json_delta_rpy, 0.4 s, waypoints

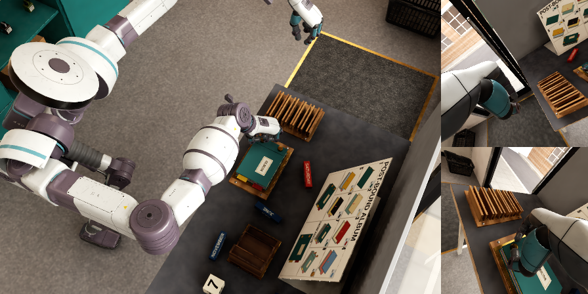R 761 160 911, 0 -2 -100, 91 42 -1, 8, tips 24 38 133, 26 79 136, 8 54 91. L 820 475 1124, -1 -1 -100, -97 26 0, 2, tips 21 -41 153, 24 -74 155, 9 -54 92. Base. Camera 845 -683 2372, -14 47 -87, 97 25 -1

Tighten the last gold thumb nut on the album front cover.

{"right": {"position": {"x": 1.6, "y": 3.0, "z": -0.9}, "rotation": {"roll": 1.2, "pitch": 0.3, "yaw": 34.7}, "thumb": {"thumb_x": 0.0, "thumb_y": -0.7, "thumb_z": 0.0}, "index": {"index_x": 0.1, "index_y": -0.4, "index_z": -0.1}, "middle": {"middle_x": -0.2, "middle_y": -0.2, "middle_z": 1.4}}, "left": {"position": {"x": -0.6, "y": 0.8, "z": -0.7}, "thumb": {"thumb_x": 0.5, "thumb_y": 0.7, "thumb_z": 0.5}, "index": {"index_x": 0.0, "index_y": 0.1, "index_z": 0.0}, "middle": {"middle_x": 0.0, "middle_y": 0.0, "middle_z": 0.1}}, "base": {"forward": -0.1, "left": 0.0, "turn_left": 0.0}}
